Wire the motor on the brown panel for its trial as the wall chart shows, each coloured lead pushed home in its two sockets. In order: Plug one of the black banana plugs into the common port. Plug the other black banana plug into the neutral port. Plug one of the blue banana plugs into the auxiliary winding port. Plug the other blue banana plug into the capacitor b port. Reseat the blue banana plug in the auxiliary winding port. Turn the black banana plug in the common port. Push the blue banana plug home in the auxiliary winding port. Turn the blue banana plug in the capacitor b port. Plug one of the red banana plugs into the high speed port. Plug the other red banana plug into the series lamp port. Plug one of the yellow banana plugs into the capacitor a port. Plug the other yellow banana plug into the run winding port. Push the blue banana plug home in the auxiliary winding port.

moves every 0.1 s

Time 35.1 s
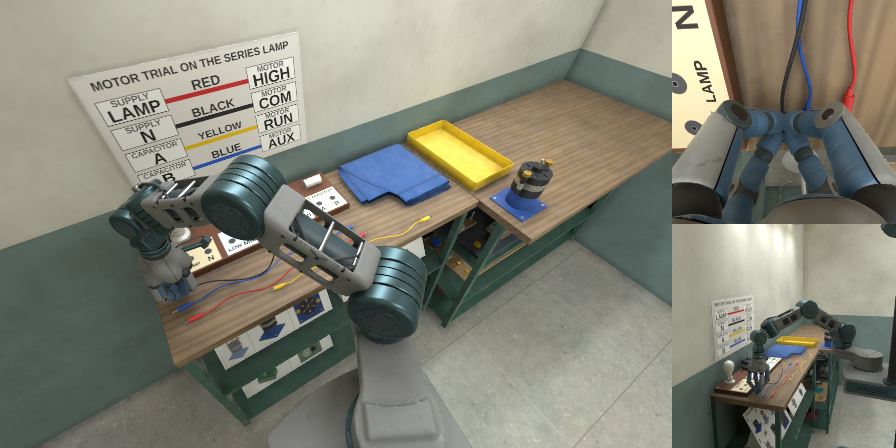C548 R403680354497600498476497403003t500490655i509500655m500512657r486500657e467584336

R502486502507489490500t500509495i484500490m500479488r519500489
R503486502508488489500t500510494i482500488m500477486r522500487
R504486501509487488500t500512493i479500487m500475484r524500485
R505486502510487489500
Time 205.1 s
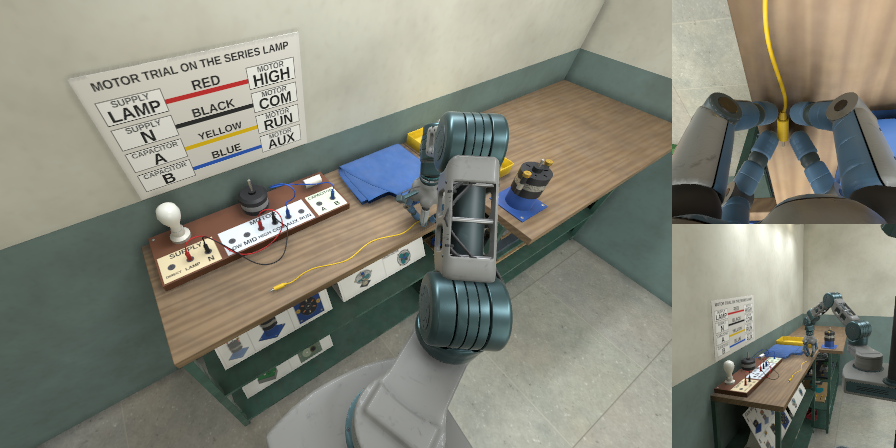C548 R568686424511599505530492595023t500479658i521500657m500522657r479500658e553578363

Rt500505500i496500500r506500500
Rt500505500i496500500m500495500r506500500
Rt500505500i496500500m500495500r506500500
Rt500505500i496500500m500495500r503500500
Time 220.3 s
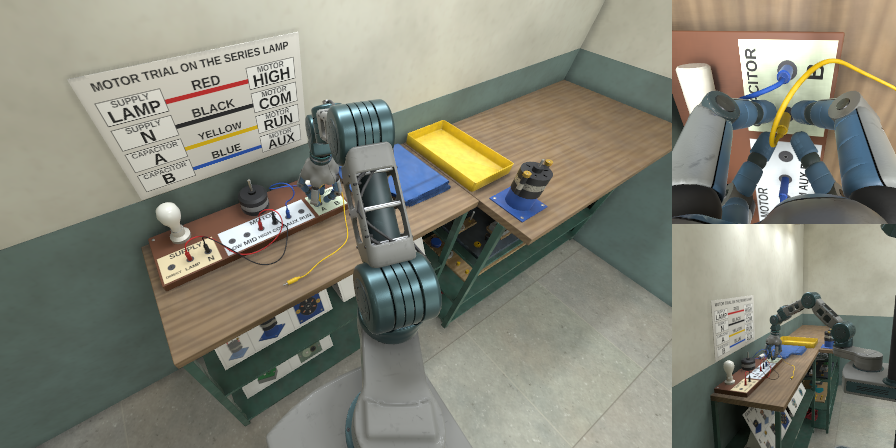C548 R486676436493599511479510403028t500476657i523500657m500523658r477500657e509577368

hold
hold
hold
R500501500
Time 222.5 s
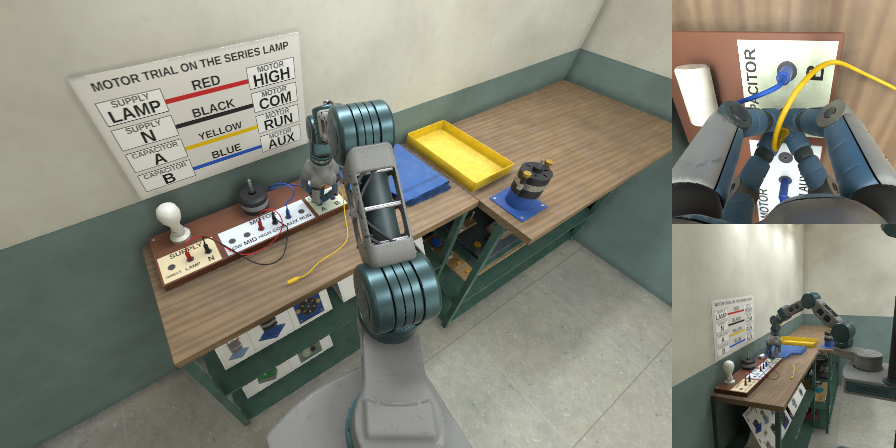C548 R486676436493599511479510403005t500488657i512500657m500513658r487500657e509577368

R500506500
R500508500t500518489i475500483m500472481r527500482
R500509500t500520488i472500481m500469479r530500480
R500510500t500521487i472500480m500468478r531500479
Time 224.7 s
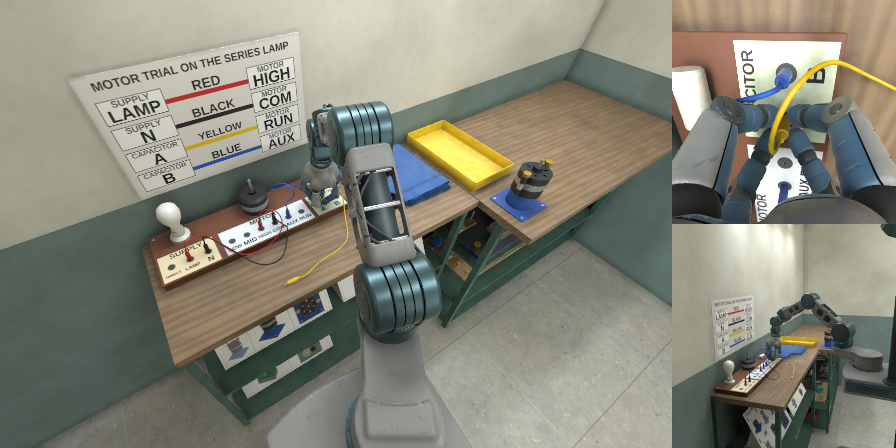C548 R486679436493599511479510403016t500482657i518500657m500518657r482500657e509578369

R501488498m500505500r496500500
R501476495500501501500
R502465490t500499500
R501457484
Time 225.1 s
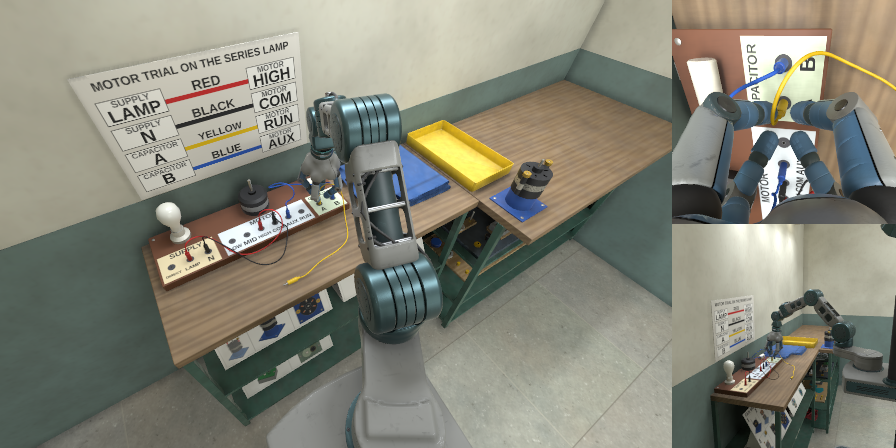C548 R486667433492599512478510403025t500478657i522500657m500522657r478500657e511573364

R497455472
R492457460499500500500
R489465450497500500500
R486475445495500500500
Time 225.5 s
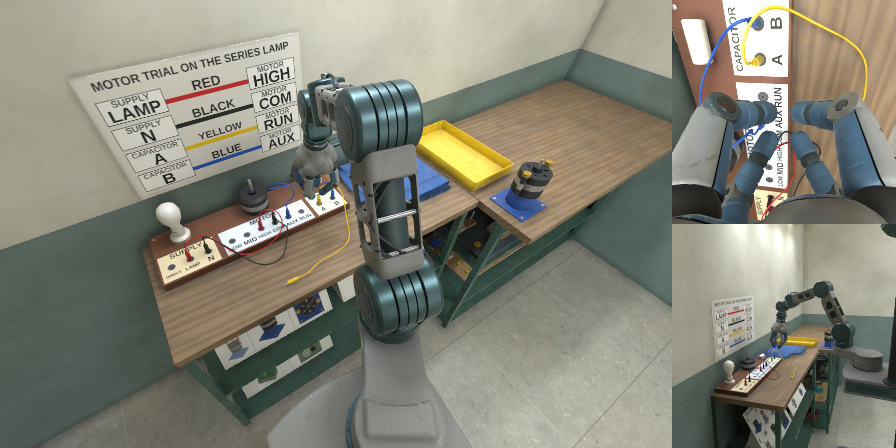C548 R483651415491599511477508403026t500478657i522500657m500522657r478500657e513560349

R484485442495500500500
R483492440495500500500
R482499439494500501500
R481506439494500501500
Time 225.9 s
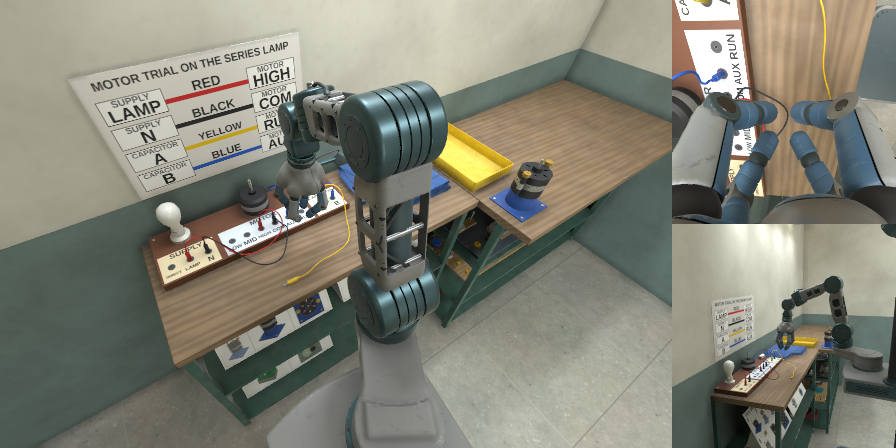C548 R476648390490599505477502403026t500478657i522500657m500522657r478500657e515554332

R482515442494501500500
R483523446495501500500
R487531457495500501500
R491535469495500501500
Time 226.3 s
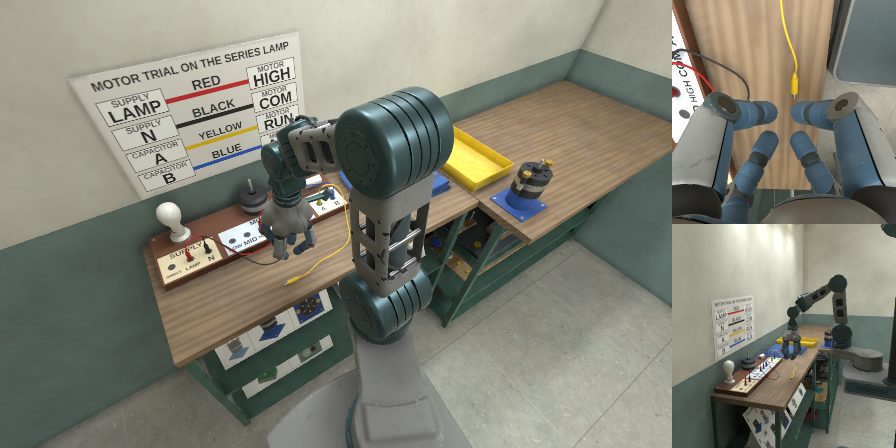C548 R470659370490599498476496403026t500478657i522500657m500522657r478500657e515553325

R495533483495501501500
R497526493496500501500
R499514498
R501505499
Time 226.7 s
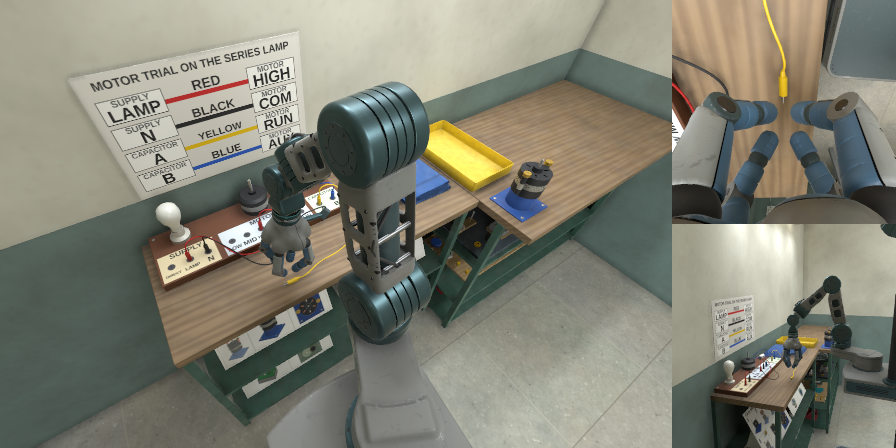C548 R469668366489599494476491403026t500478657i522500657m500522657r478500657e510554330

hold
hold
hold
hold
R502507502
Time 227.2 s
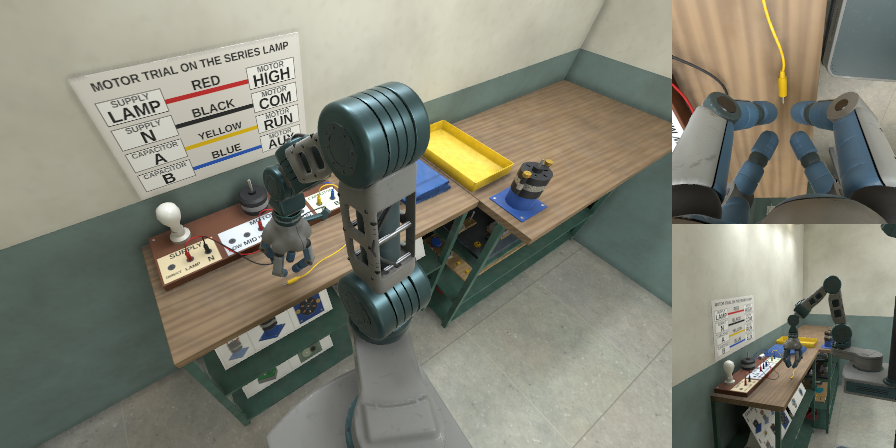C548 R469668366489599494476491403026t500478657i522500657m500522657r478500657e510554330

R503516503
R505522504
R505524504500499499500
R505524504
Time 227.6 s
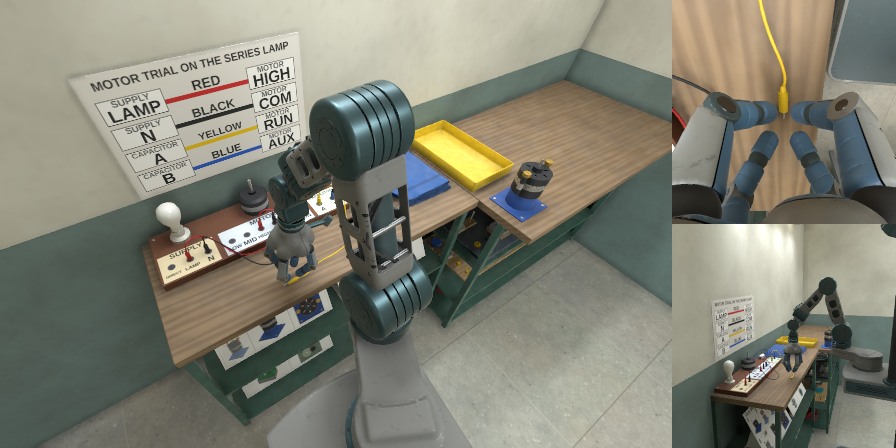C548 R471676367490599493477491403026t500478657i522500657m500522657r478500657e507556336

R504522504
R503517502
R502512501
R501508500
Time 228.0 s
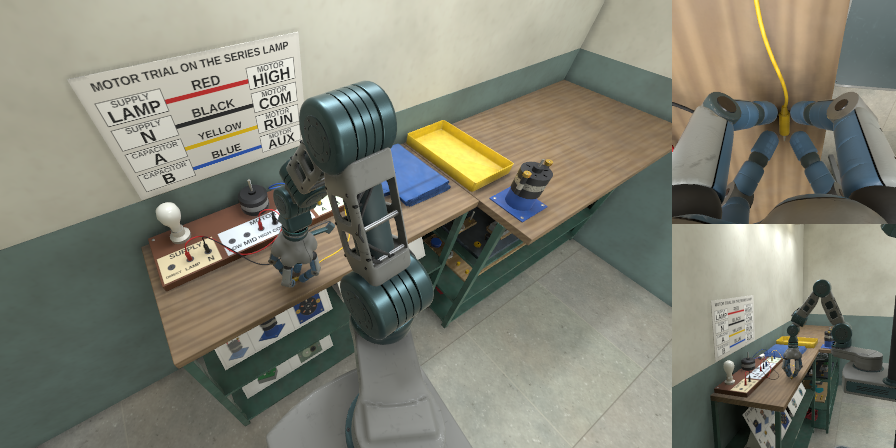C548 R472684368490599493477491403026t500478657i522500657m500522657r478500657e503559342

R500505500
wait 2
R500500500
hold
Rt500505500i495500500m500496500r505500500
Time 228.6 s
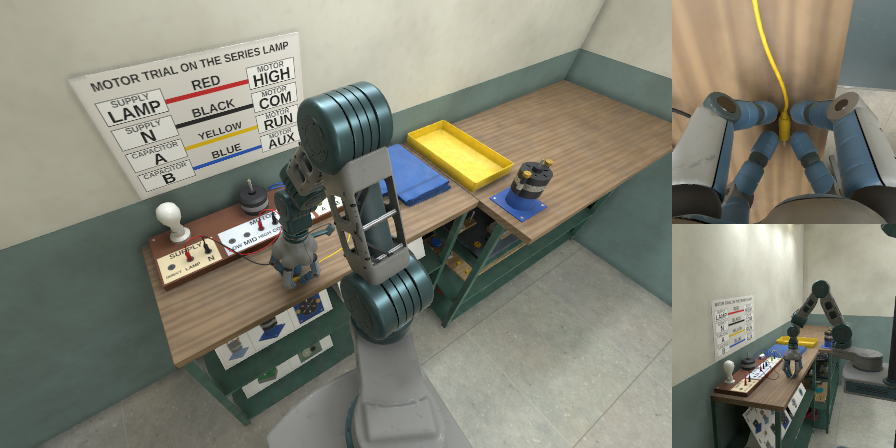C548 R472686368490599494477492403026t500478657i522500657m500522657r478500657e503560343

hold
Rt500505500i495500500m500496500
Rt500505500i495500500m500496500r505500500
Rt500505500i495500500m500496500r505500500
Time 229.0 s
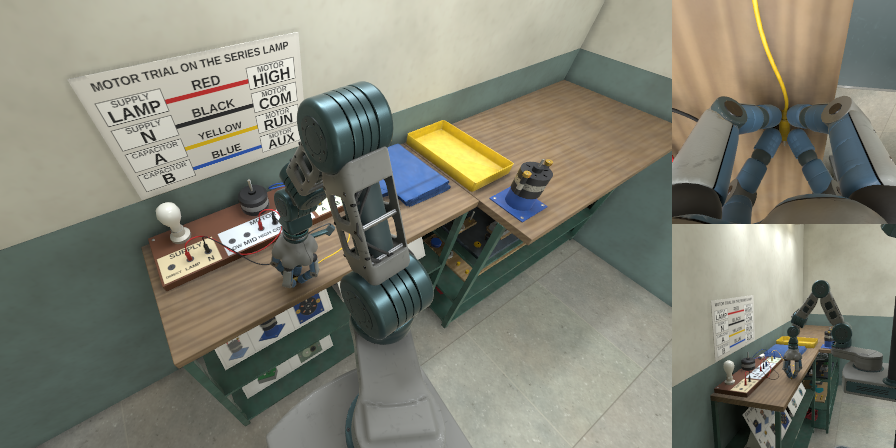C548 R472686368490599494477492403015t500484657i517500657m500518657r484500657e503560343

Rt500505500i495500500m500496500r505500500
Rt500505500i495500500m500496500r505500500
Rt500500499i499500500m500496500r505500500
Rt500503498i496500497m500497498r503500498
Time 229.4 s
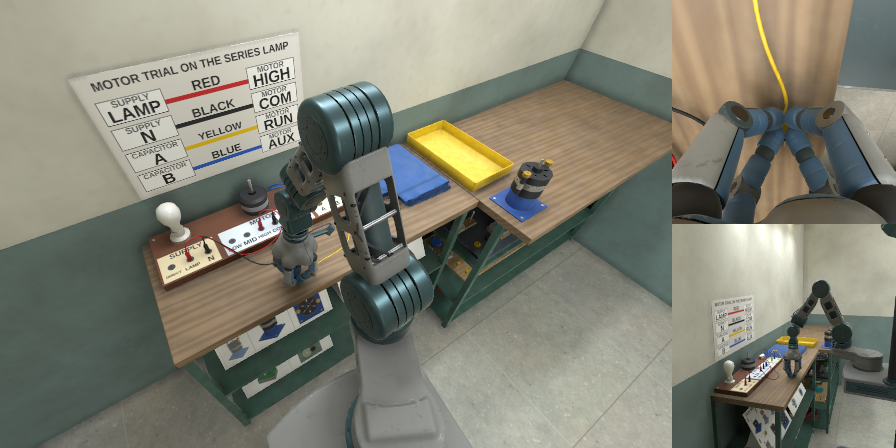C548 R472685369490599494477492403008t500487658i514500658m500515658r488500658e503560343

Rt500506497i491500495m500493496r508500495
hold
R500501500i493500497m500493496
R500502500m500492496r509500495
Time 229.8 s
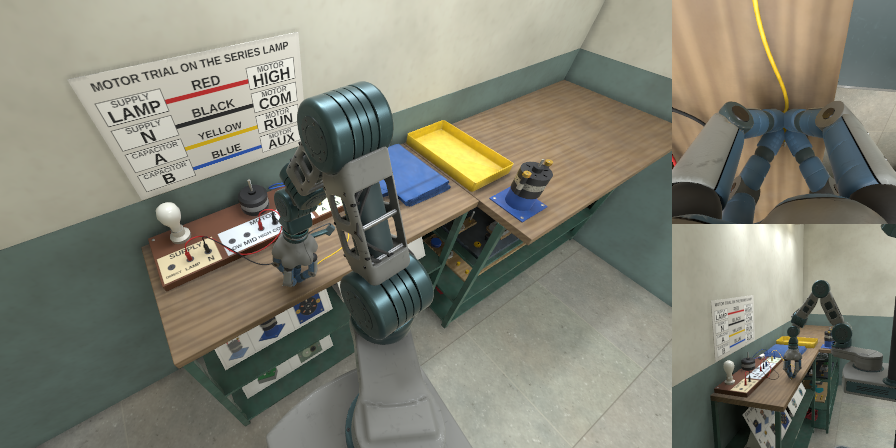C548 R472686369490599494477492403006t500489657i511500657m500514657r488500657e503560343

R500503500t500505497i493500496m500490495r511500494
Rt500506497i492500496m500489495r512500494
Rt500507496i490500494m500489494r512500493
Ri489500494m500487493r513500493
Rt500508496i488500494m500486493r515500492
hold
R500502500500500500500i487500493m500486492
hold
Rt500510494i485500491m500483490r518500489
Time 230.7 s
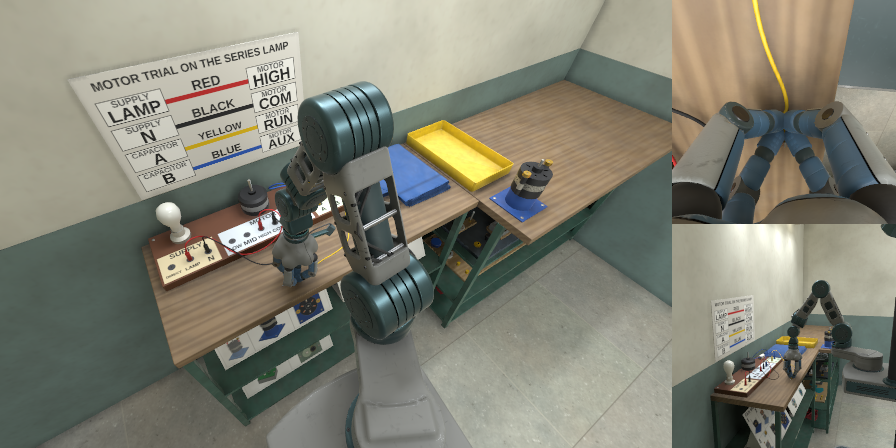C548 R472686369490599494477491403005t500490656i510500656m500514657r488500657e503560343

R500498500t500511493i483500489m500481488r521500487
R500493501t500512493i482500489m500480488r522500487
R500487502501498498500t500512493i481500488m500479487r523500486
R501484503503497495500t500512493i480500487m500477486r524500485
